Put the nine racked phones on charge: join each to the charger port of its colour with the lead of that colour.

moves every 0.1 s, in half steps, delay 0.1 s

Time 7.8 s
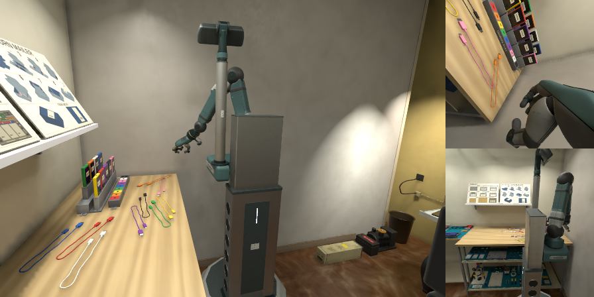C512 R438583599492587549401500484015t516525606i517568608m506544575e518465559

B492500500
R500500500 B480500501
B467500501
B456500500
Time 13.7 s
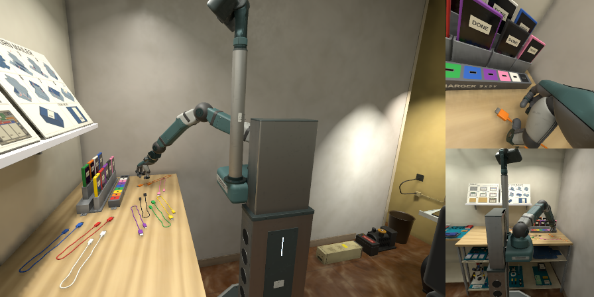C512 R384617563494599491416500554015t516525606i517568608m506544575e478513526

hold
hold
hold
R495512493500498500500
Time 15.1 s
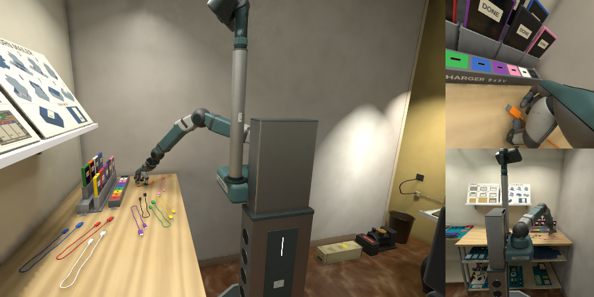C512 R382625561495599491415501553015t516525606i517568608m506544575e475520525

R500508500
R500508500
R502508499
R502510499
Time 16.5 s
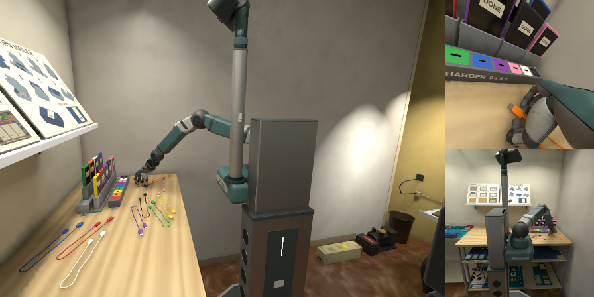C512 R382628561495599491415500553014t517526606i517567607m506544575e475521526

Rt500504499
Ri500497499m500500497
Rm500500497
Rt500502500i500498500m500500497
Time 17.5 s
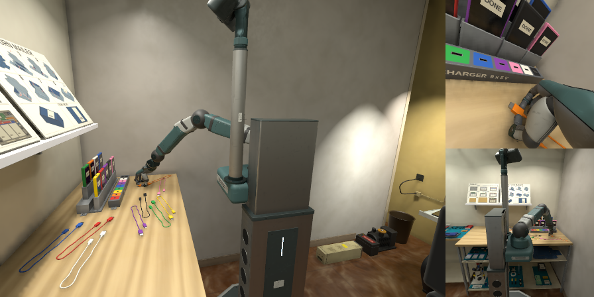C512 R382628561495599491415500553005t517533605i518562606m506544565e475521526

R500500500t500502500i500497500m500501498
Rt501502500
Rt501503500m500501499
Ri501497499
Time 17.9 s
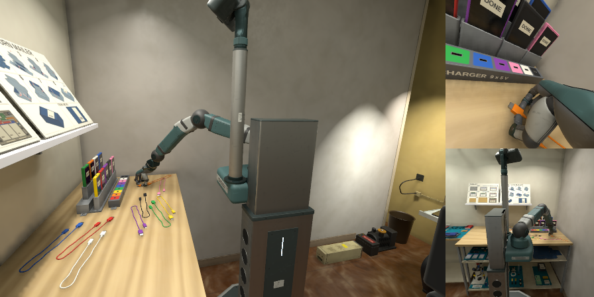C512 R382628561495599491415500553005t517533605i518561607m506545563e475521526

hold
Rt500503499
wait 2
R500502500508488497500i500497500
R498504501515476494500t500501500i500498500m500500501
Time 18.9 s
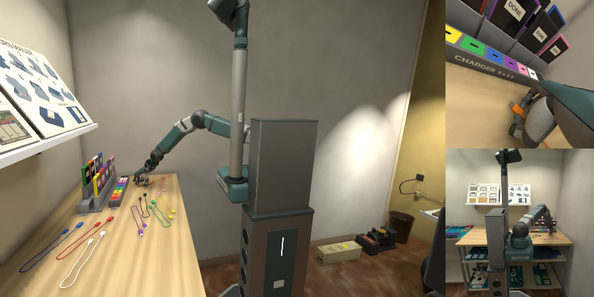C512 R382628562501600507405499531004t518533606i518561607m506544565e474522525

R501506497528462494500m500500503
R501506497528464494500
R501506497530464495500i500499500
R502506499530466500500m500500501
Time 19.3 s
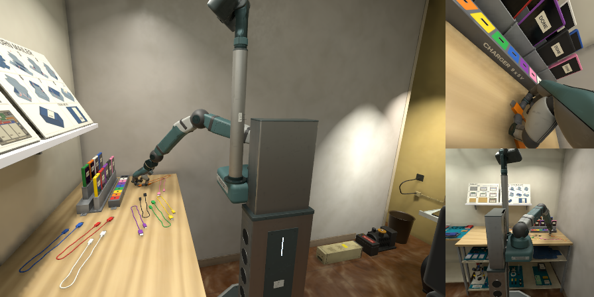C512 R382627562501597525400499508004t518534606i518561607m506544568e474521524

R502506499528470500500
R500506500523476500500m500500501
hold
R501506502504496500500
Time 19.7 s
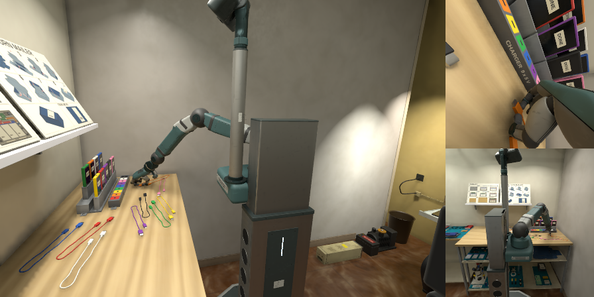C512 R381627563493589544401499485004t518534605i518561607m506544569e474520523

hold
hold
hold
Rt500503499i501497499m500500501
Rt500506498i501494498m500500499
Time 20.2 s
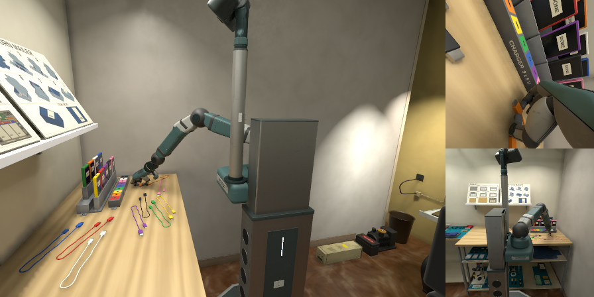C512 R381627563492589545401499484004t518534605i518561607m506544569e474520523

Rt501510496i502491496m500500497
R502502499
R502480499m500500497
R501454502i501490496m500500497
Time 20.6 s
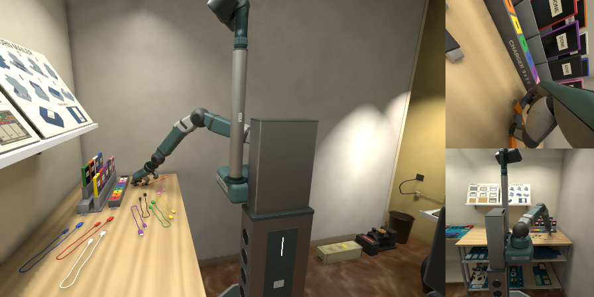C512 R382626563492589545401500484003t518534606i519561607m506544566e475518523

R503428508t500506497i500493497m500500497
R510420515500502500500t500503498i500496498
R521416535500506500500m500501498
R533416550499510498500
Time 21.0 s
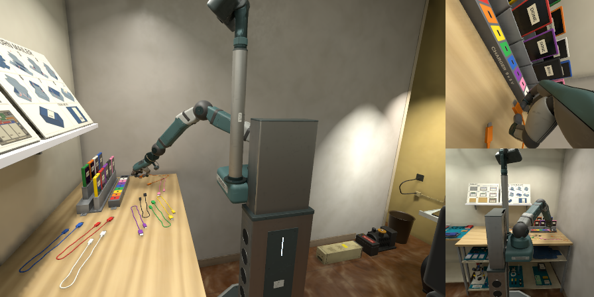C512 R383611565493589545401499485004t518534606i518561607m506544564e478510522

R539412558500512500500i501496499
R541414557500512500500
R540414556500510500500
R539412554499510498500t500505498
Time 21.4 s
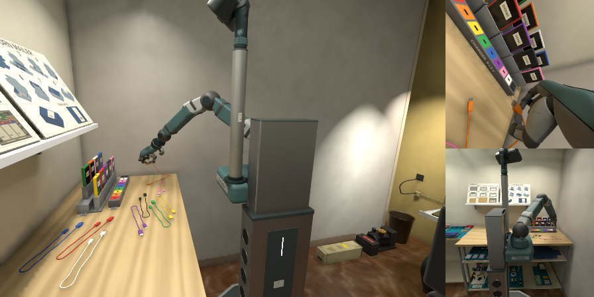C512 R391593577496589545400499494004t518534606i519561607m506545563e487499524

R537410548499510498500
R532410541500508500500
R527410533500506500500
R522410526500504500500
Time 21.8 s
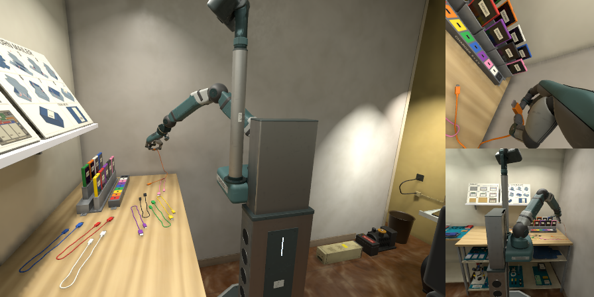C512 R399571586500589545400499501004t517534606i519561607m506545563e497488524

R520410520500504500500
R517410517500504500500
R513412512
R509414507
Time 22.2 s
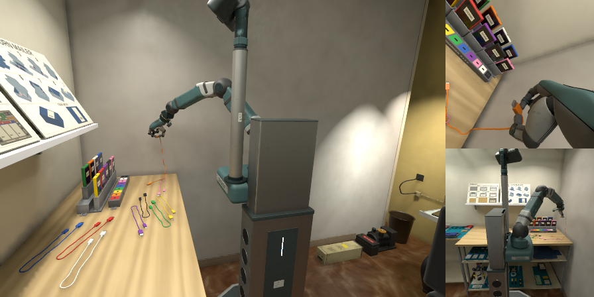C512 R402554590501589546400499503004t517534606i519561607m506545563e502483522

R506418504
R505420502
R502424499
R500424496
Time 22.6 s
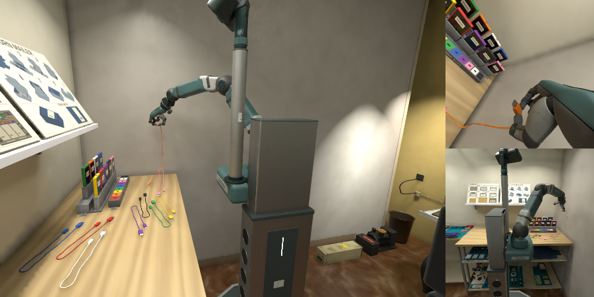C512 R403535590501589546400499503004t517534606i519561607m506545563e506480521

R500424494
R500426494
R498428494
R498428494500498500500
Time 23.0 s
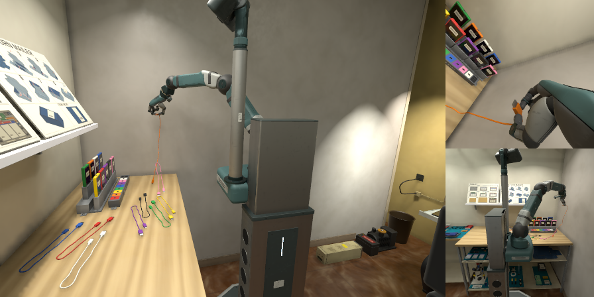C512 R403520589501589546400499503004t517534606i519561607m506545563e506480520

R498426494
R498428494
R498434494
R499444496
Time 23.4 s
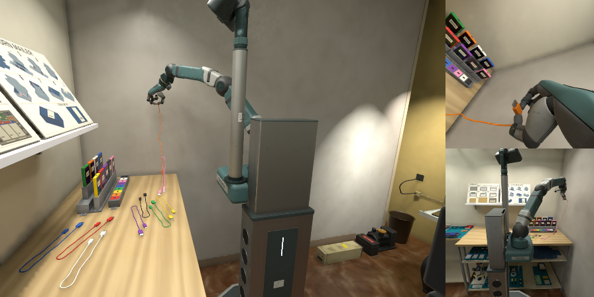C512 R403505587500589546400499502004t517534606i519561607m506545563e504481521

R501468497
R502490499
hold
R501500502
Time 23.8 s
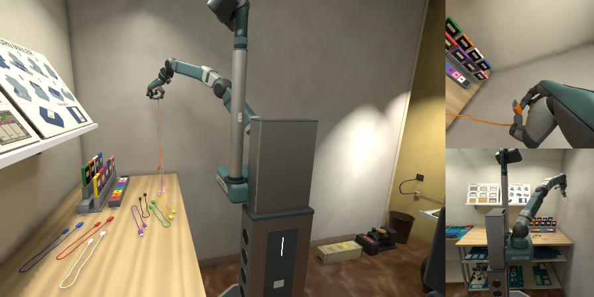C512 R403499587500589545400499502004t517534606i519561607m506545563e501484522

Rt501504499i500496498
hold
hold
hold
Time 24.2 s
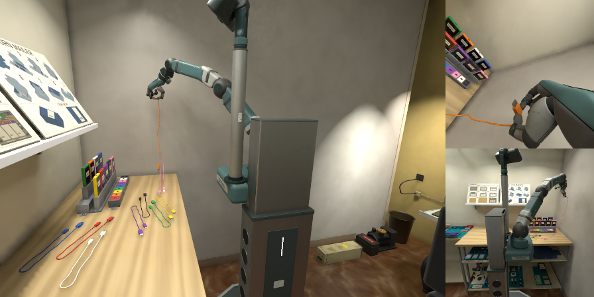C512 R403499587500589545400499502004t517534606i518561607m506545563e501484522

hold
hold
hold
hold
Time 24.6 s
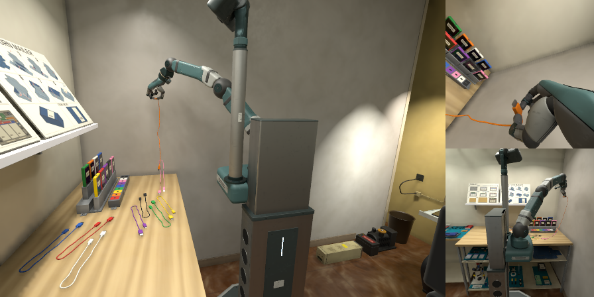C512 R403499587500589545400499502004t518534606i518561607m506545563e501484522

hold
R503500484500496500500
R505502466499494498500
R507500457500494500500
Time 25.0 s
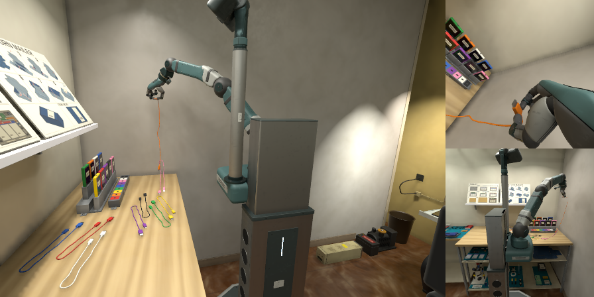C512 R403499584500589546400500500004t518534606i518561607m506545563e503482520

R507502455500494500500
R503502452499492498500
R499498451499492498500
R495494451500492500500
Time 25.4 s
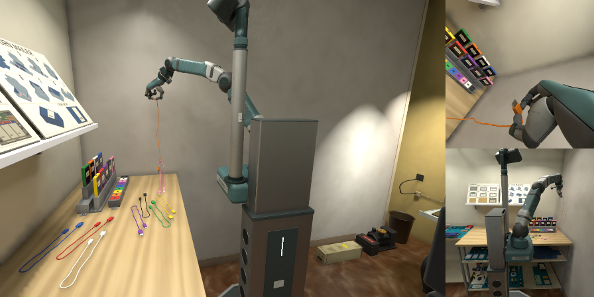C512 R404499574498589546400500495004t518534606i518561607m506545563e508477515

R491492452500492500500
R488490455500492500500
R485488461500492500500
R487488466
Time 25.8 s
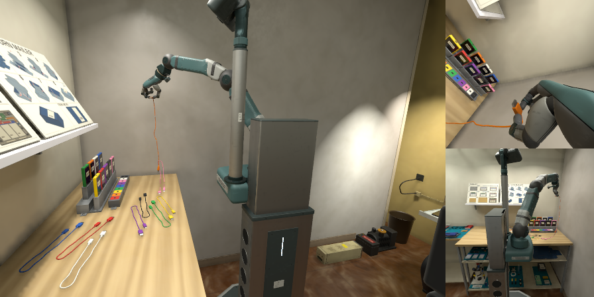C512 R401497565495589546401500489004t518534606i518561607m506545563e509475511

R490492474498496501500
R494496485
hold
hold
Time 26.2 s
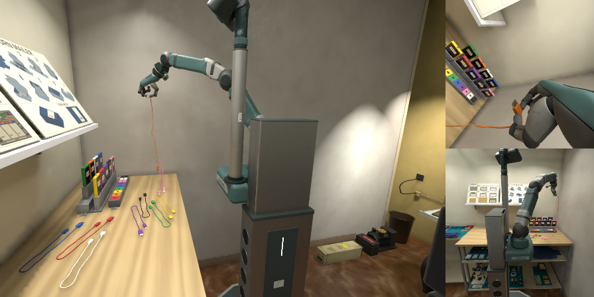C512 R400496561494589545401500487004t518534606i518561607m506545563e508475511

hold
hold
hold
hold
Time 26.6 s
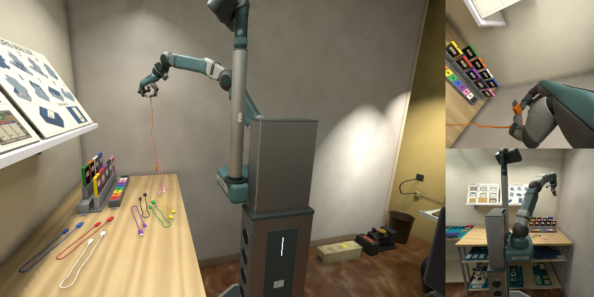C512 R400496561494589545401500487004t518534606i518561607m506545563e508475511

hold
R515502512500502500500
R528504524500506500500
R539504530500508500500
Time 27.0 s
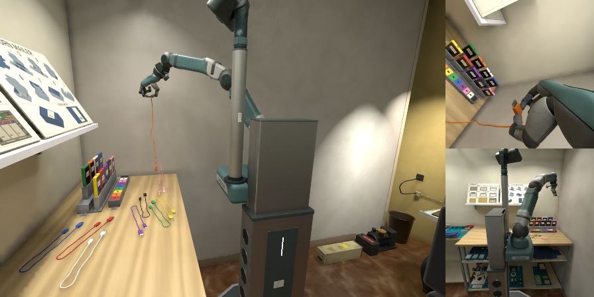C512 R402497562495589545401500488004t518534606i518561607m506545563e509475510

R540504532500508500500
R540506532499508498500
R540506534499508498500
R537506537500508500500
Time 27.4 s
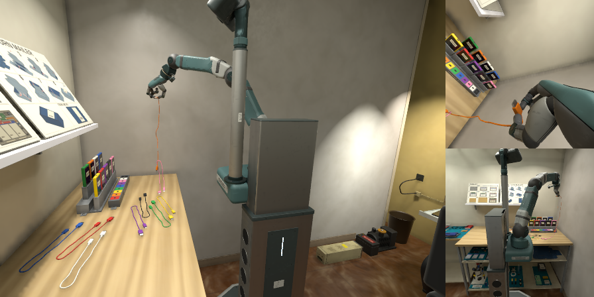C512 R411498570498589545400501495004t518534606i518561607m506545563e516472510

R537506542500510500500
R531508544500510500500
R527508545500510500500
R527506545500508500500
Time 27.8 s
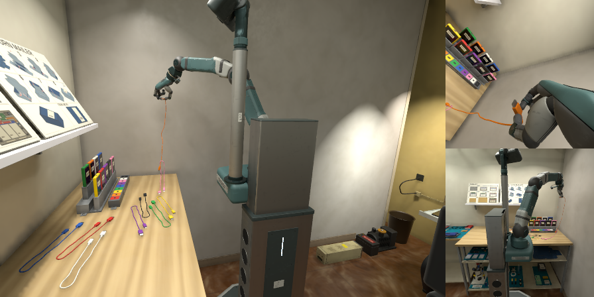C512 R417499578501589545400500501004t518534606i518561607m506545563e519471511

R525506544502508499500
R521506539502508499500
R516504530500506500500
R511502517
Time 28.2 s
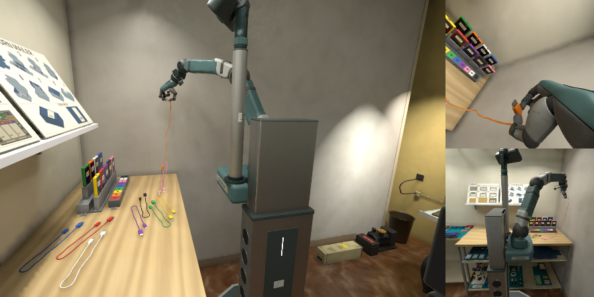C512 R422501587504589545400500508004t518534606i518561607m506545563e520471514

hold
hold
hold
R501498502500500500500
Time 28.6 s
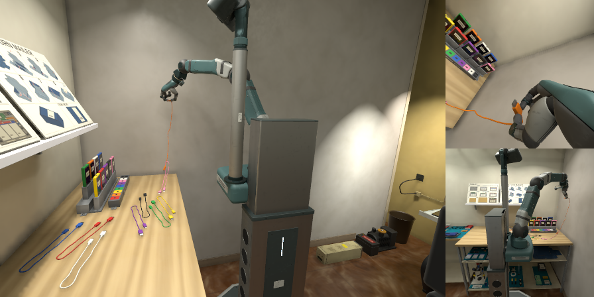C512 R423501587504589545400501508004t518534606i518561607m506545563e520471514

hold
R500500500
hold
hold
